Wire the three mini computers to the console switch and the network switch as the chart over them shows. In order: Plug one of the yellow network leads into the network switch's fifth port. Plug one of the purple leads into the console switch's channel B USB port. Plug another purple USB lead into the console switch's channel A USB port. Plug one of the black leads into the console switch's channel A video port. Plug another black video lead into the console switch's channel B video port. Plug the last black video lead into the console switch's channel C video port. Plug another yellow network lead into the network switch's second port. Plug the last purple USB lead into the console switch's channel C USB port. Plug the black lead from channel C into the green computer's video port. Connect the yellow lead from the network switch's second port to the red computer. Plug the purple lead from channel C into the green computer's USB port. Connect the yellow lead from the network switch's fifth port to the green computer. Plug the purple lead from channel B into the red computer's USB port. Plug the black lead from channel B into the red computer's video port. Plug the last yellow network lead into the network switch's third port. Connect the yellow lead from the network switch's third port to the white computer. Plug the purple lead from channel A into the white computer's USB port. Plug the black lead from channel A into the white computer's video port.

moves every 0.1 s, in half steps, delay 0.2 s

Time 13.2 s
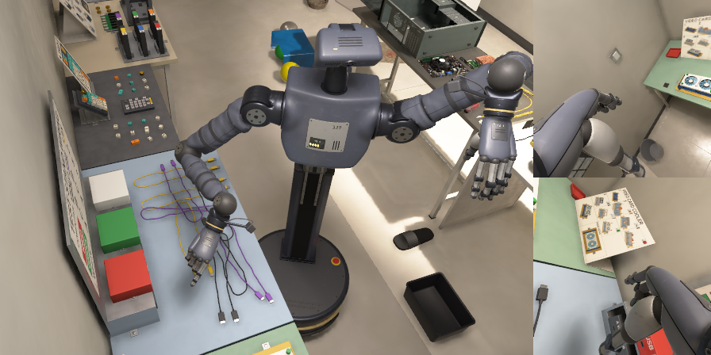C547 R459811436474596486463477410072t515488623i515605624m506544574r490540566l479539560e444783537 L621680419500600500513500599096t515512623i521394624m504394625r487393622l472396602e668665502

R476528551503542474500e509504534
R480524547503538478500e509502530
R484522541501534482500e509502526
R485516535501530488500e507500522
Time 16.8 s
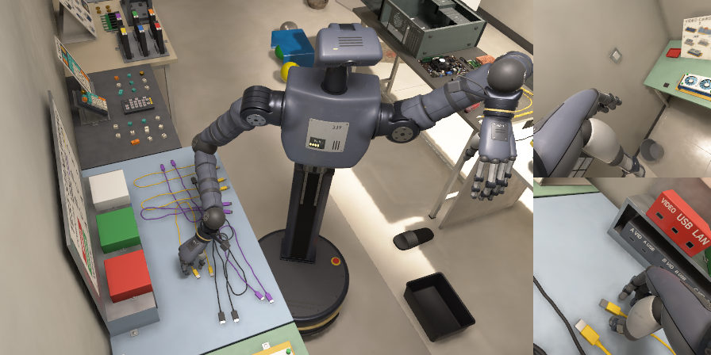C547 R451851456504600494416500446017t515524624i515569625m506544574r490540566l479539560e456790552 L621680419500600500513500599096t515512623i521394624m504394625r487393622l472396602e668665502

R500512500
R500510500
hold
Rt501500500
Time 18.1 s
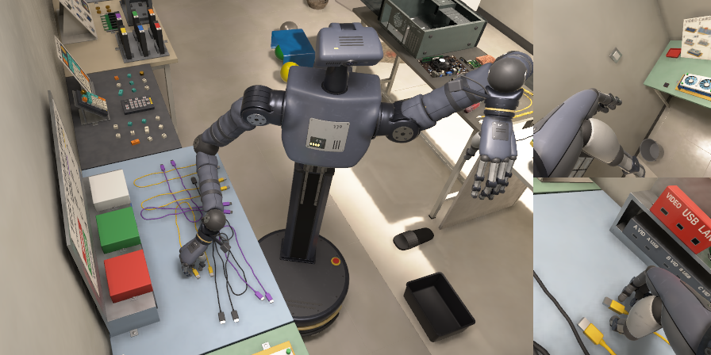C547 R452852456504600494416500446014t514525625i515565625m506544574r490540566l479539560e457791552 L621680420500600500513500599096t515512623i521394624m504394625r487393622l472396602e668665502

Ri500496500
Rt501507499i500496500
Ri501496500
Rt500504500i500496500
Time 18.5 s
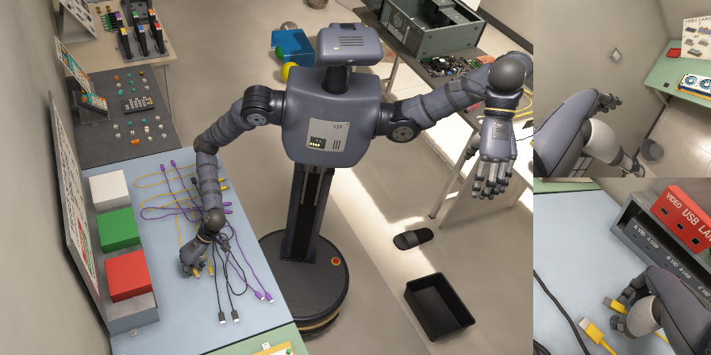C547 R451852456504600494416500446009t514528624i516560625m506544574r490540566l479539560e457791552 L621680420500600500513500599096t515512623i521394624m504394625r487393622l472396602e668665502

Rt500504500i500496500
Rt500499500
Rt501510497i502490496m500500499r500500499l500500499
Rt502523492i504479490m500500497r500500497l501500497
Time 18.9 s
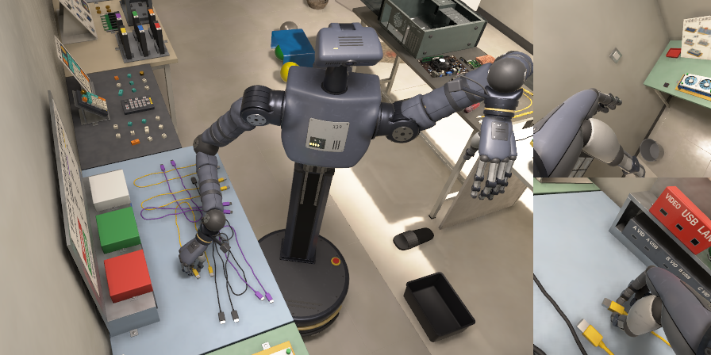C547 R451852456504600493416499446005t515531625i516558626m506544574r490540566l479539560e457791552 L621680419500600500513500599096t515512623i521394624m504394625r487393622l472396602e668665502

Rt504534485i506470483
R500502502m500500497r500500497
R500494500m500500497r500500497l501500498
R500486498500500500500t505532486m500500497l501500498
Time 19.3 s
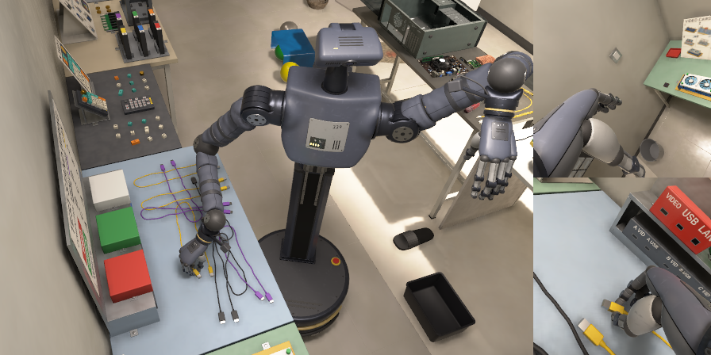C547 R452852456504600494416500446002t514533624i517555625m506544571r490540563l479539557e457791552 L621680419500600500513500599096t515512623i521394624m504394625r487393622l472396602e668665502

R500478500m500500497r500500497l500500498e488490501
R500472502t507532485m500500497r500500497l500500498
R500468500
R500478500m500500497r500501497l500501498
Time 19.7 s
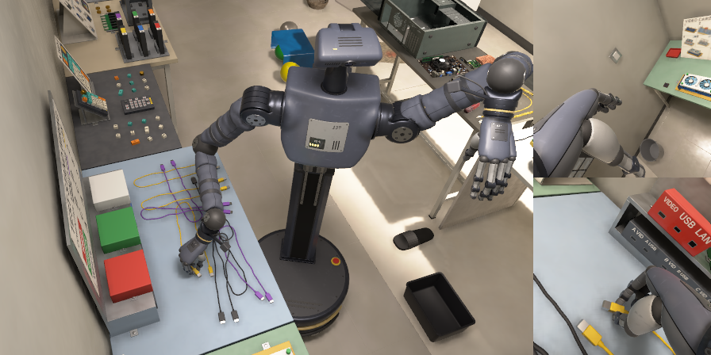C547 R451849456504600494416500446001t513533624i517555625m506544568r490540560l479539555e455789552 L621680419500600500513500599096t515512623i521394624m504394625r487393622l472396602e668664502

hold
R500498500
Rt507531486m500501498r499501499l500501499
hold
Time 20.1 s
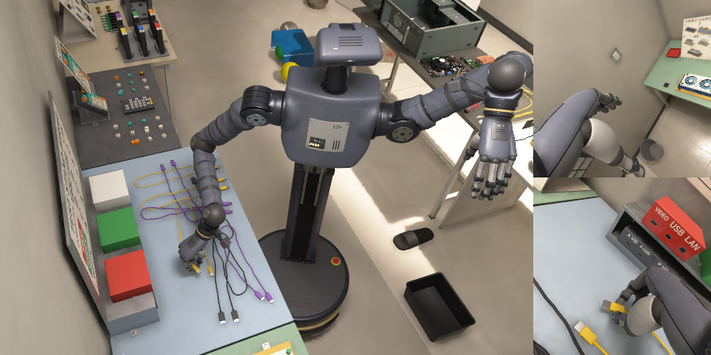C547 R451845456504600494416500446001t513533624i517555625m506544565r490541557l479540552e454789552 L621680419500600500513500599096t515512623i521394624m504394625r487393622l472396602e668665502

hold
R496484506500502500500i505472485r500502499l500501499
R493468518498508498500t507529488i505474487
R482470543496518498500t507528489i504475488
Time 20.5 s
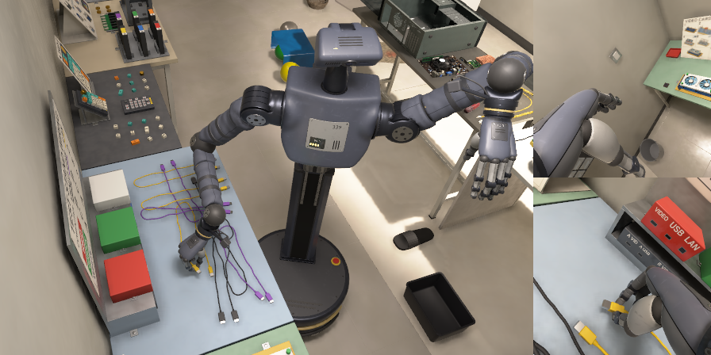C547 R451845456504600494416500446002t514533624i517555625m506545563r490541557l478541552e454788553 L621680419500600500513500599096t515512623i521394624m504394625r487393622l472396602e668665502

R471482567496528498500t507527489i505476488
R460490592494538496500t506526489e517476577
R455494608492546496500t504525490i505476489e528470589
R451496618492550498500t503524490e544470592
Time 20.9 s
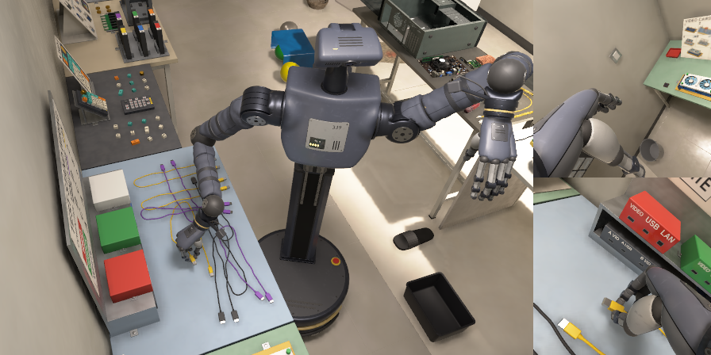C547 R447839467504599490408500460002t517534624i516556625m507545563r490543556l478542551e456784565 L621680419500600500513500599096t515512623i521394624m504394625r487393622l472396602e668665502

R449496620492550498500e556470590
R449498620492552500500t502524491e564472581
R449500620492552500500e567472571
R449502620492552502500e569474561
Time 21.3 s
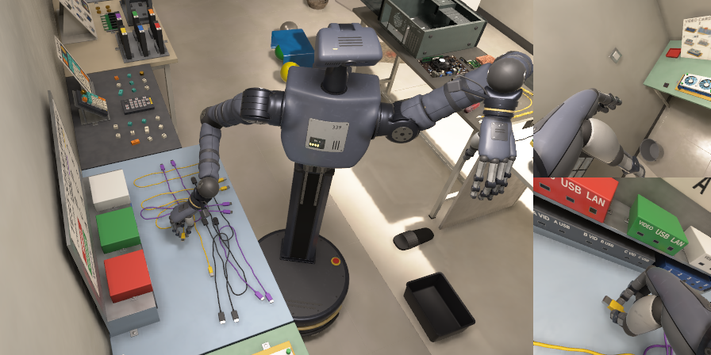C547 R437838489502599483400501491002t517534624i516556625m507545563r490543556l478542551e463779580 L621680419500600500513500599096t515512623i521394624m504394625r487393622l472396602e668665502

R449502620492552502500e574482551
R449504620492552504500e594500534
R451504620492552504500
R453506620492552506500t501524491i505477489e553490520
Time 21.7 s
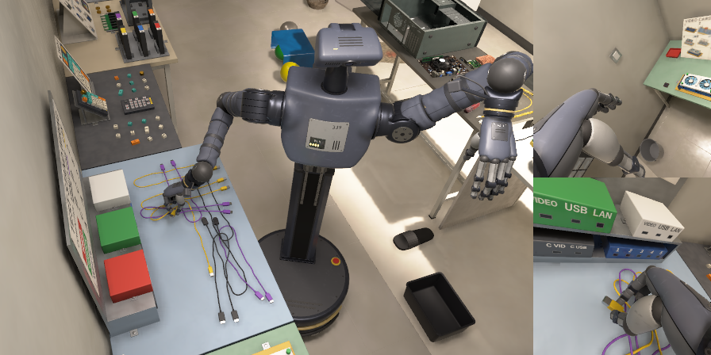C547 R424838519492597477406501534002t517533624i516556625m507545563r490543556l478542551e484774595 L621680419500600500513500599096t515512623i521394624m504394625r487393622l472396602e668665502

R451508616492550506500e531488515
R448508604494550506500e522504501
R452508586496550504500e511520488
R458510554498544504500e495532474
